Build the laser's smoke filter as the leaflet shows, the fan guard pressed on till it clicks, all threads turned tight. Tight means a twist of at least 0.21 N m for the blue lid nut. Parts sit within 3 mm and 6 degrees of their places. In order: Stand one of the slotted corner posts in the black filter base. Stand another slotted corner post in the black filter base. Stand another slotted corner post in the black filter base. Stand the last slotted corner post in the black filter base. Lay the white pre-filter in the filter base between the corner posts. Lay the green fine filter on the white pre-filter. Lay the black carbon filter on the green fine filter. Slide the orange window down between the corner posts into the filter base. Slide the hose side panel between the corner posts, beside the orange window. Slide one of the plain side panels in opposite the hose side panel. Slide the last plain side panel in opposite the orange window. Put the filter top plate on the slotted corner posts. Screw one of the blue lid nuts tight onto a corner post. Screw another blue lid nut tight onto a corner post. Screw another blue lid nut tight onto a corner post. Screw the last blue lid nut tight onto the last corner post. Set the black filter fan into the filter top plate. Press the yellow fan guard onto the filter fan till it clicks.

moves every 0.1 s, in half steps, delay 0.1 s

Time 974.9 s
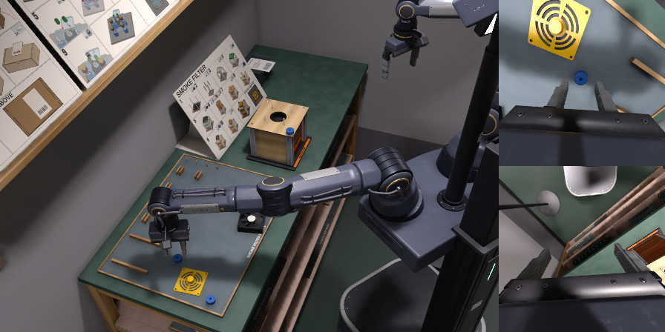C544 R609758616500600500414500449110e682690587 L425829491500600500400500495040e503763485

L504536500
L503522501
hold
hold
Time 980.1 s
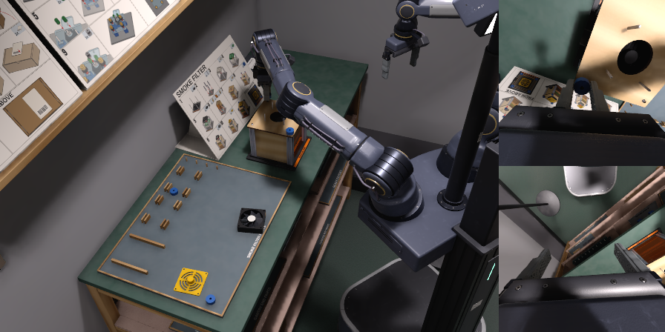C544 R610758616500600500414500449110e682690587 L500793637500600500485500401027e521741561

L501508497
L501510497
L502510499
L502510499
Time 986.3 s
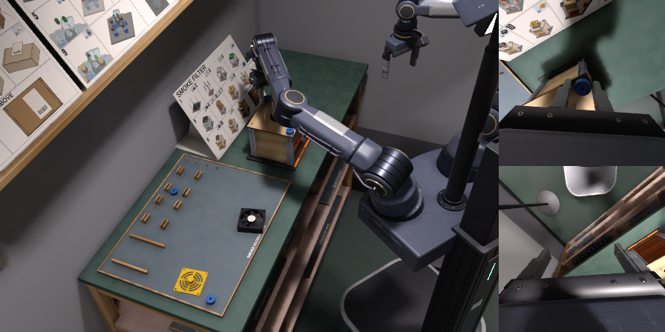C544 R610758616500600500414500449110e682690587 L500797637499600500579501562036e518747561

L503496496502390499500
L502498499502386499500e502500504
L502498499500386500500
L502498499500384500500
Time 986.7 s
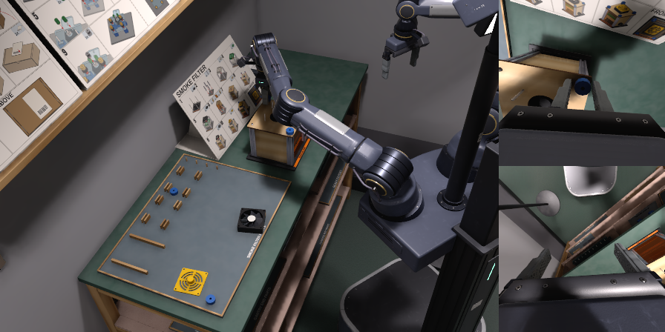C544 R610759616500600500414500449110e682690587 L500797637500600500509500600036e518746561

L502496499500388500500e504498503
L502498499500388500500
L502500499500386500500
L502498499500388500500
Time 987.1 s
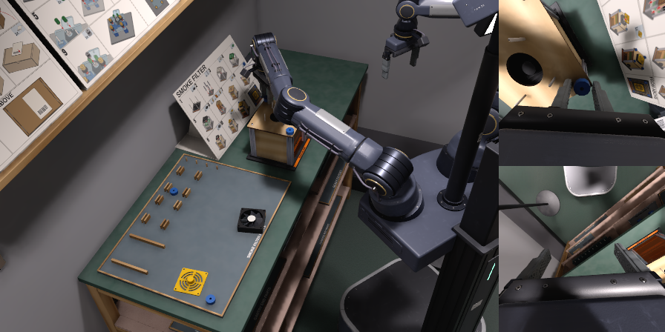C544 R610758616500600500414500449110e682690587 L500797637500600500433500574036e519745561

L503498496500388500500e502498499
L503498496500388500500
L501500497500386500500
L502498499500388500500e505498504
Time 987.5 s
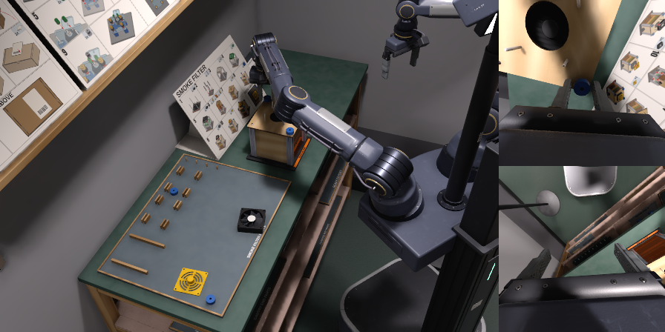C544 R610758616500600500414500449110e682690587 L500797637500600500400500502036e519744561

L502498499501386502500
L501498497501386502500
L501498497502384499500e503496501
L504498498502388499500
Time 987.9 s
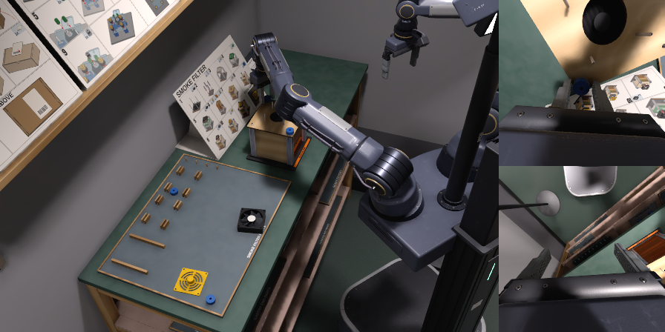C544 R610759616500600500414500449110e682690587 L500796637499600500431500427036e520742561

L504498498500388500500e504500503
L502496499500388500500
L501498497500388500500
L501498497500386500500
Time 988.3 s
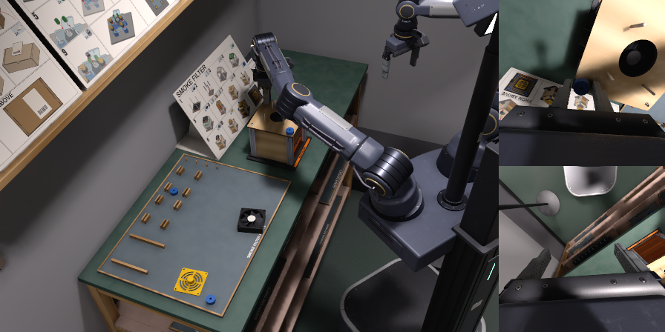C544 R610758616500600500414500449110e682690587 L500796637500600500505500400036e521741561

L502498499501384502500e503498501
L502498499503386501500
L501500497502388499500
L501500497500388500500
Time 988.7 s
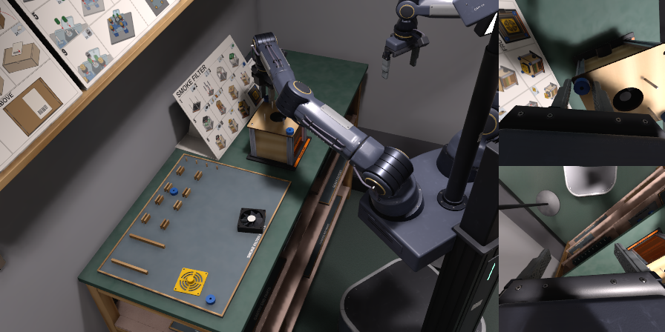C544 R610758616500600500414500449110e682690587 L500797637500600500577500436036e521740561

L502498499500386500500e506498503
L504496498501394502500
L501498497500430500500
L502498499500474500500
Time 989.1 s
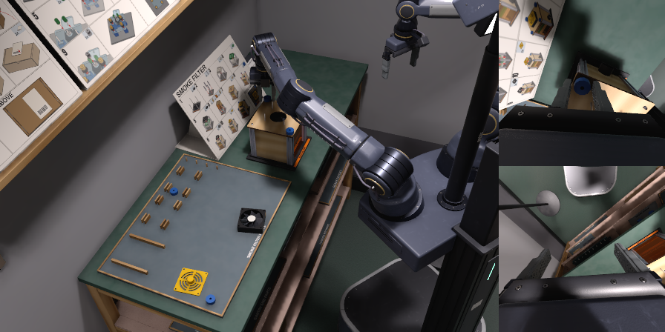C544 R610758616500600500414500449110e682690587 L500796637500600500600500500036e522738561

hold
L502498499501500502464
hold
hold
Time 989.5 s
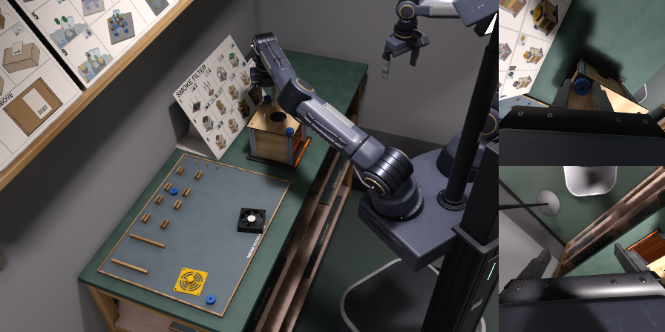C544 R610758616500600500414500449110e682690587 L500796637499600500600501502036e522738561

hold
hold
hold
hold
hold
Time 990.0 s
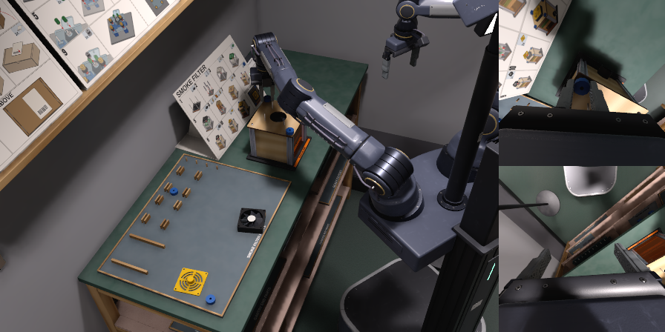C544 R610758616500600500414500449110e682690587 L500796637499600500600501502026e522738561

L501498497500546500500
L501498497500592500500
L501498497500610500500e494512501
L501498497500612500500
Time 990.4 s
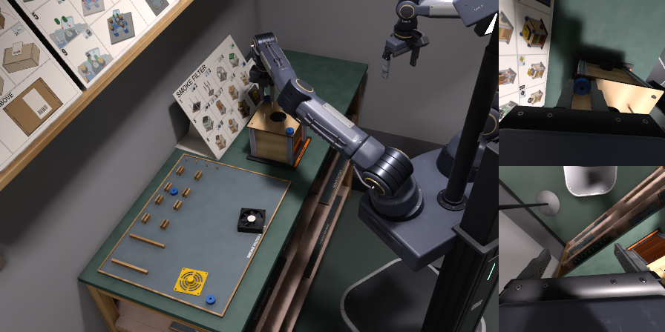C544 R610759616500600500414500449110e682690587 L500796637499600500588501452026e521739561

L501498497500614500500
L501498497498612501500e497512504
L501498497498614501500
L501498497498610501500
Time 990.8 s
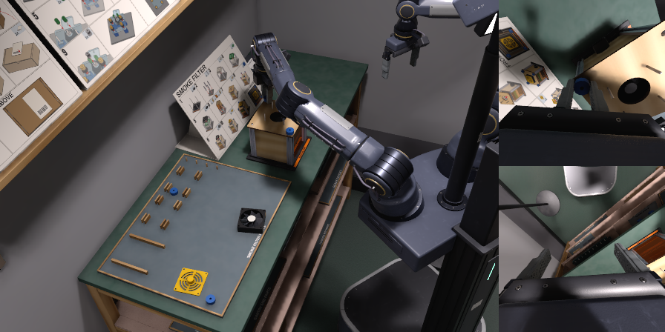C544 R610758616500600500414500449110e682690587 L500796637499600501525501403026e520741560

L501498497498584501500
L501498497498556501500
L501498497498540501500
L501498497498538501500e498512505
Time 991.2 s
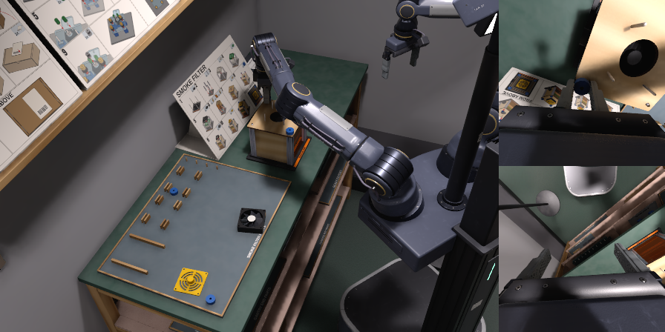C544 R610758616500600500414500449110e682690587 L500796637500600501477501403026e520741560

L501498497498538501500
L501498497498542501500
L501498497498566501500
L501498497498594501500
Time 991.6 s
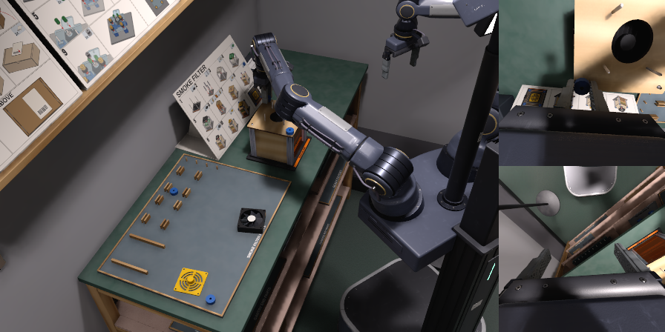C544 R610758616500600500414500449110e682690587 L500797637500600500444500417026e520743561

L501498497498610501500
L501498497498616501500e499512503
L501498497498616501500
L501498497500614500500
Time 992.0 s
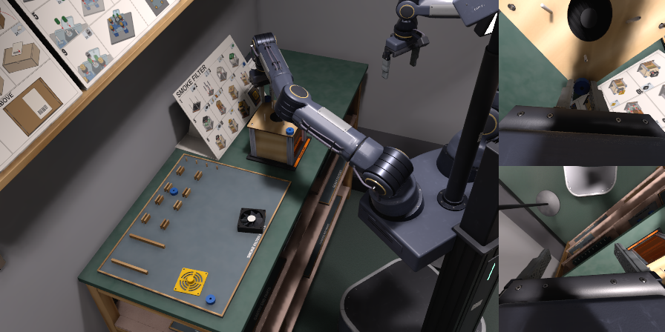C544 R610758616500600500414500449110e682690587 L500797637500600500401500484026e519744561

L501498497501612502500
L501498497501614502500e496510502
L501498497500614500500
L501498497501614502500
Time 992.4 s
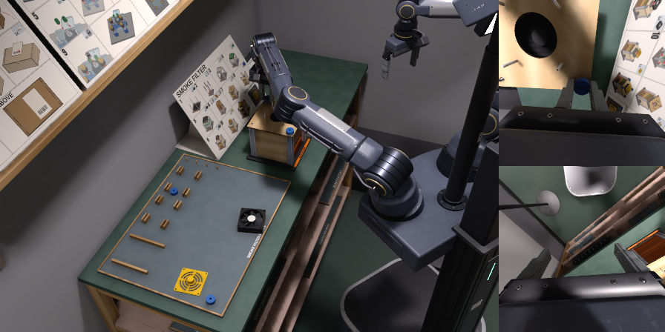C544 R610759616500600500414500449110e682690587 L500797637500600500420500560026e519745561

L501498497501614502500
L501498497500616500500e499510503
L501498497500616500500
L501498497501612502500
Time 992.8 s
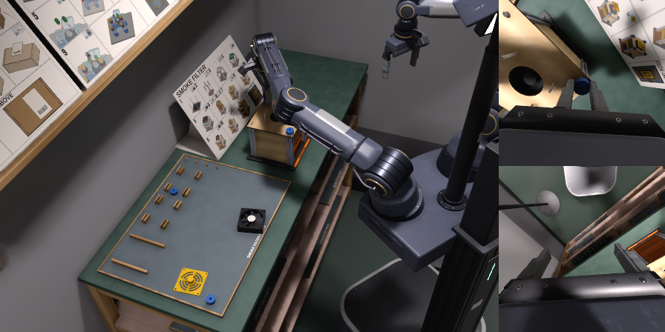C544 R610758616500600500414500449110e682690587 L500797637500600500490500600026e518746561

L501498497501614502500
L501498497498614501500e501510506
L501498497498614501500
L501498497500606500510
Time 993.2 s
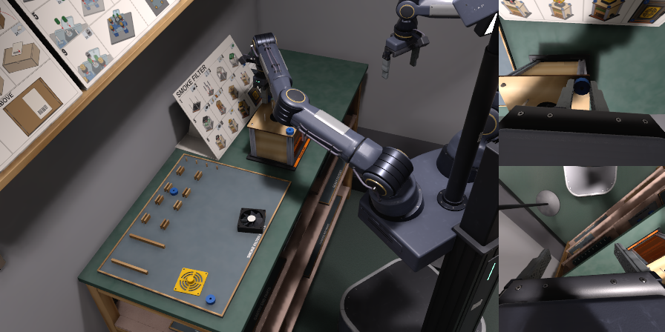C544 R610758616500600500414500448110e682690587 L500797637500600500567500575026e518747561

L501498497500566500500
L501498497500526500500
hold
hold
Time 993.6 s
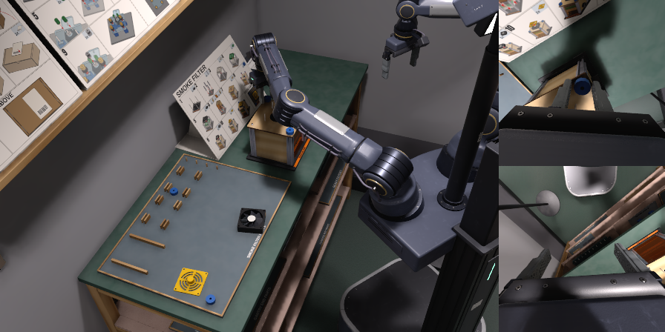C544 R610758616500600500414500448110e682690587 L500797637500600500586500552036e518747561

hold
L504500498501492502500
L504500498501454502500e498504501
L502498499500412500500
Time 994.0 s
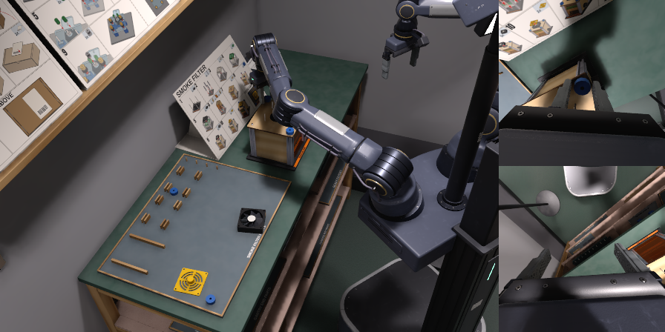C544 R610758616500600500414500448110e682690587 L500797637499600500578500563036e517747560

L501498497500392500500
L501498497500388500500
L502498499500386500500e505500504
L502498499500386500500
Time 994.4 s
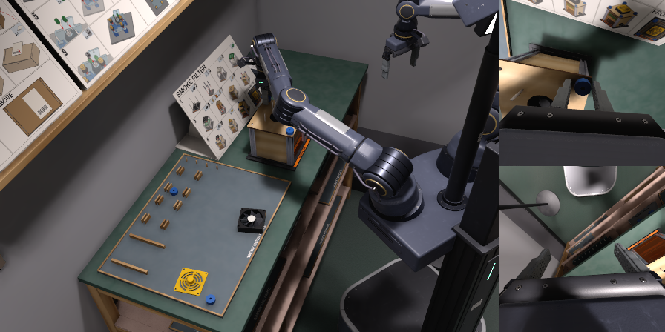C544 R610758616500600500414500449110e682690587 L500797637500600500510500600036e518746561

L504498498500386500500
L502498499501386502500e503500501
L502498499503386501500
L501498497502388499500
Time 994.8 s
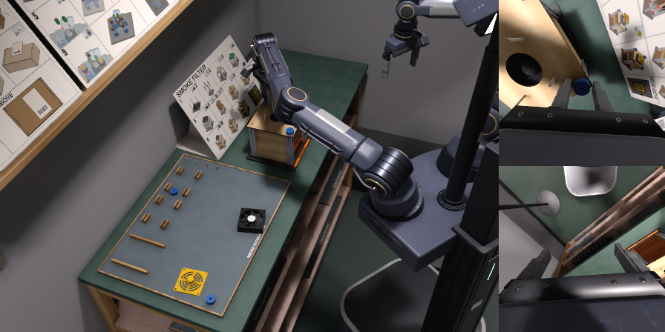C544 R610759616500600500414500449110e682690587 L500797637499600500433499574036e518746560

L501496497500388500500
L504498498500386500500e505498504
L504498498500384500500
L501500497502386499500
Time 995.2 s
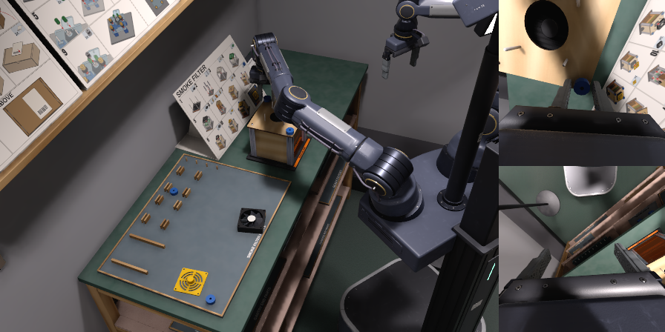C544 R610759616500600500414500449110e682690587 L500797637499600500400499501036e519744561

L502498499502388499500e502498504
L501498497500388500500
L501498497500388500500
L502498499500386500500
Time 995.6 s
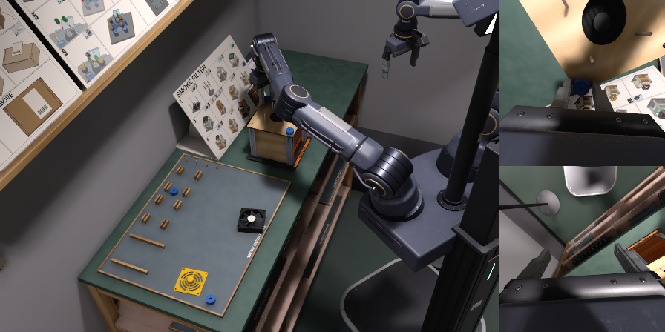C544 R610758616500600500414500449110e682690587 L500797637499600500431500428036e520743561

L504498498502388499500e502496504
L504498498502386499500
L501498497500386500500e503500501
L502498499500386500500
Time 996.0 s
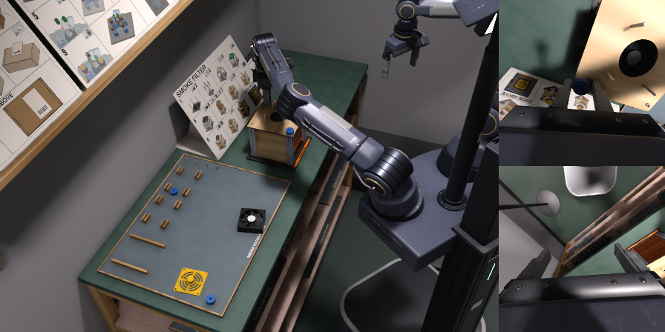C544 R610758616500600500414500449110e682690587 L500797637500600500506500400036e520741561

L502500499500388500500
L501498497501386502500
L501498497501388502500e503498501
L504498498500384500500
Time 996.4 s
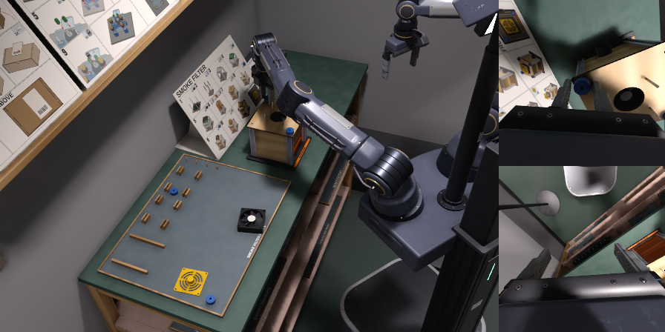C544 R610759616500600500414500449110e682690587 L500797637499600500577501436036e521740561

L502498499502388499500
L502496499500394500500
L501496497500430500500
hold
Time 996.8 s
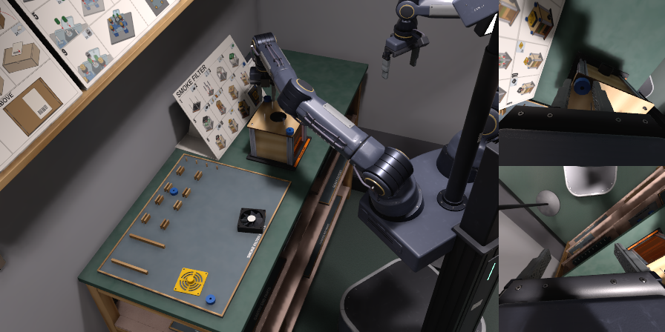C544 R610758616500600500414500448110e682690587 L500797637500600500600500501036e523738562

hold
L501500497501500502464
hold
hold
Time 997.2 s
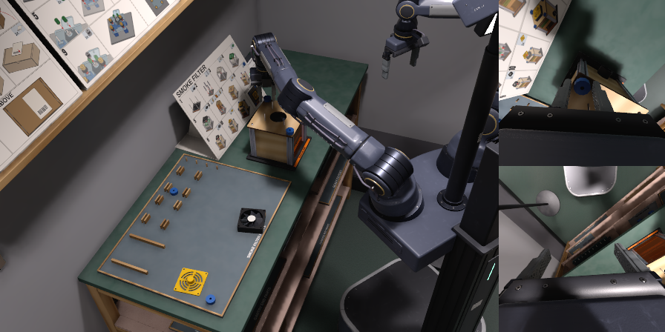C544 R610758616500600500414500449110e682690587 L500797637499600500600501502028e522738561

hold
hold
hold
L501498497500546500500e495510503
L501498497500592500500
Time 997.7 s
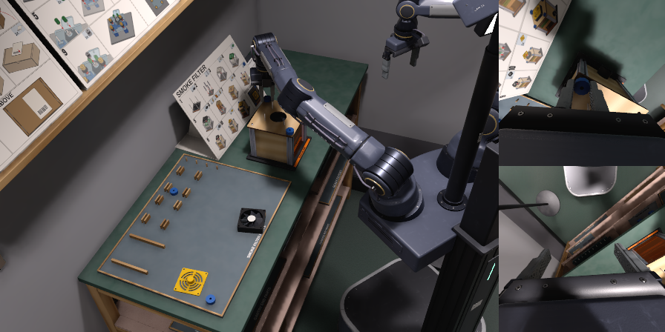C544 R610758616500600500414500449110e682690587 L500797637499600500600501491026e522739561

L501498497500612500500
L501498497500612500500
L501498497498614501500e495516503
L501498497498616501500
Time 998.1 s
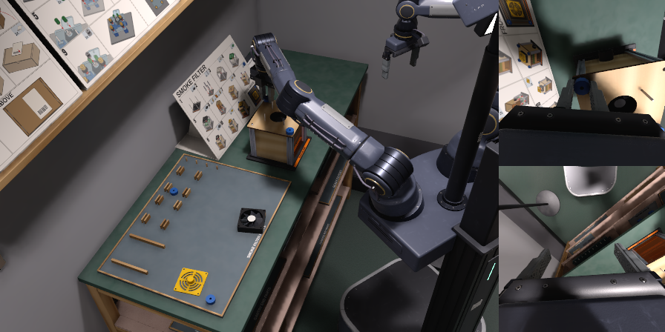C544 R610758616500600500414500449110e682690587 L500797637500600500561500421026e521740561

L501498497500612500500
L501498497500614500500
L503498496500614500500
L503498496498612501500e497514504
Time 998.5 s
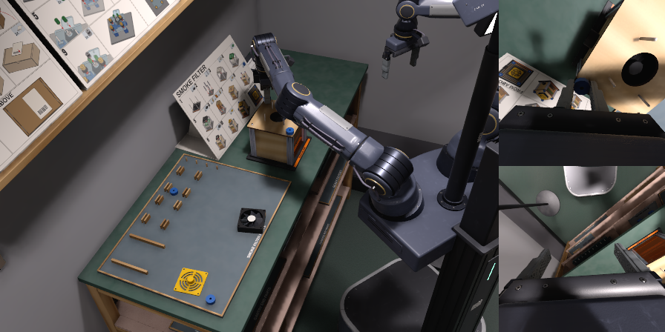C544 R610758616500600500414500449110e682690587 L500797637500600500484500401026e520741560

L503498496498614501500
L503498496498614501500
L503498496498612501500
L503498496498612501500
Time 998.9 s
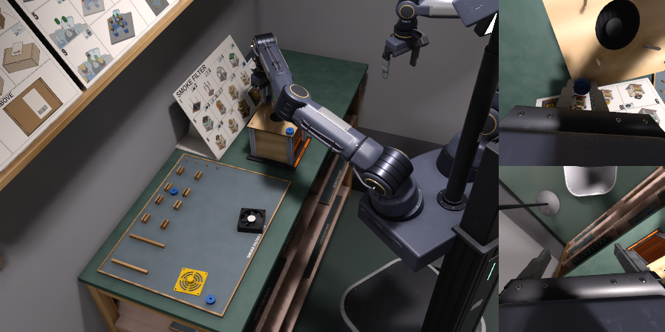C544 R610758616500600500414500449110e682690587 L500797637500600501416500445026e519743560

L503498496498612501500e497514504
L502498495498614501500
L500498496498612501500
L500498496498614501500
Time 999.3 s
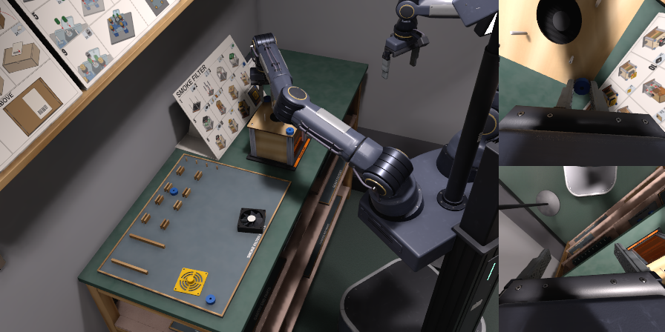C544 R610758616500600500414500449110e682690587 L500797637500600501403500523026e519745560

L500498496498616501500
L500498496499614503500e497510504
L500498496499614503500
L500498496499612503500
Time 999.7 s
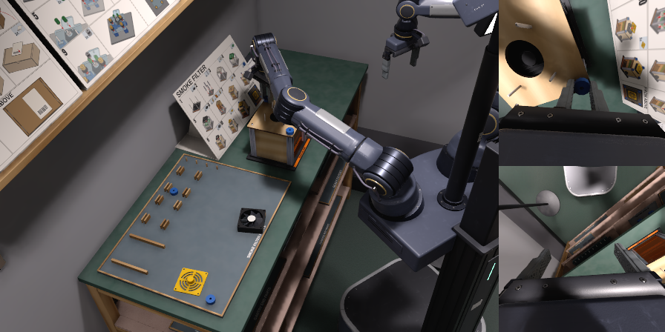C544 R610758616500600500414500449110e682690587 L500797637500600500452500588026e518746561

L501498497499612503500
L501498497500614500500e499510503
L501498497500612500500
L501498497500614500500
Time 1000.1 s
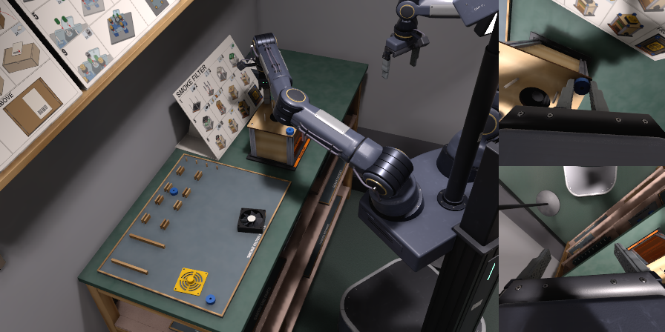C544 R610758616500600500414500448110e682690587 L500797637500600500530500595026e518747561

L501498497500614500500
L501498497500608500510e500510504
L501498497501568502500
hold
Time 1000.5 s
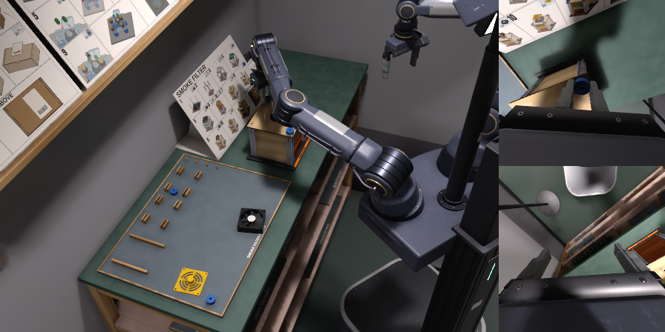C544 R610759616500600500414500449110e682690587 L500797637500600500585500553030e517748560

L501498497500504500500
L502500499500492500500
L502500499500454500500
L504498498500412500500
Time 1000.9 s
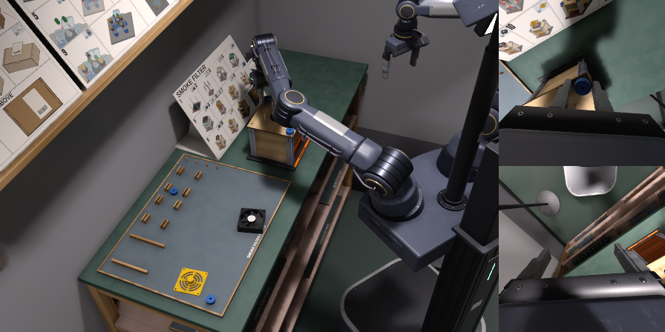C544 R610758616500600500414500448110e682690587 L500797637499600500578500563035e518748560

L502496499500392500500e505498502
L502498499502386499500
L502500499502386499500
L501498497500384500500e502500504
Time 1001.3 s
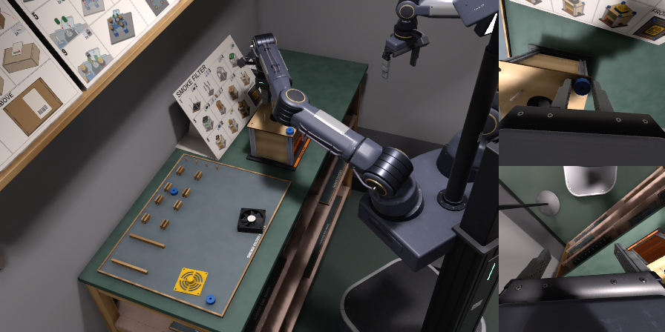C544 R610758616500600500414500449110e682690587 L500797637500600500509500600035e518746560

L504496498500388500500
L504498498500388500500
L502498499500388500500
L502498499500386500500e505500504
